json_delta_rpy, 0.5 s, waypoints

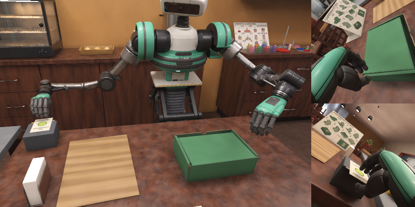R 210 -698 842, 68 8 -73, 73 9 68, 33, tips 15 23 124, 21 71 125, 4 71 126, -12 71 122, -27 74 109. L 572 156 915, 6 -12 -99, -42 90 -13, 13, tips 15 -33 124, 21 -60 125, 4 -61 125, -13 -61 122, -28 -63 109. Base. Camera 1144 -342 1331, -88 17 -44, 18 98 2

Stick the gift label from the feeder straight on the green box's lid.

{"right": {"position": {"x": 12.5, "y": 1.8, "z": 0.0}, "rotation": {"roll": 0.0, "pitch": 0.0, "yaw": -0.1}, "grip": 0.30, "thumb": {"thumb_x": 0.0, "thumb_y": 2.9, "thumb_z": 0.6}, "index": {"index_x": 0.0, "index_y": -3.9, "index_z": -0.4}, "middle": {"middle_x": 0.0, "middle_y": -4.3, "middle_z": -0.4}, "ring": {"ring_x": 0.0, "ring_y": -3.4, "ring_z": 0.0}, "little": {"little_x": 0.0, "little_y": -4.2, "little_z": 0.0}}, "left": {"position": {"x": -0.6, "y": -0.1, "z": -0.9}, "thumb": {"thumb_x": -0.2, "thumb_y": -0.4, "thumb_z": -0.1}, "index": {"index_x": 0.0, "index_y": 0.8, "index_z": 0.0}, "middle": {"middle_x": 0.0, "middle_y": -0.2, "middle_z": 0.1}, "ring": {"ring_x": 0.0, "ring_y": 0.1, "ring_z": 0.0}, "little": {"little_x": 0.1, "little_y": 0.1, "little_z": 0.0}}, "base": {"forward": 0.0, "left": 0.4, "turn_left": 0.0}}
